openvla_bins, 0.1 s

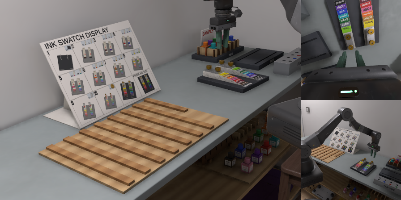R 301 -229 1711, 4 93 37, -80 25 -54, 28. Base. Camera 566, -4 -93 -37

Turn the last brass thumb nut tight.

125 123 121 128 123 126 73 128 128 128
